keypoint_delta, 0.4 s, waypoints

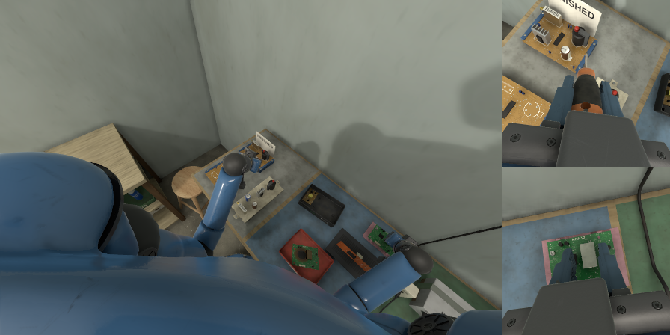R 605 754 145, 47 79 39, 65 -1 -76, 32. L 19 595 441, 32 73 60, 89 0 -46, 33. Base. Camera 1622, 0 83 56, 100 0 0

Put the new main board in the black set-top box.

R509530505498499501498500501 L500500500492500505509500496 B500500500
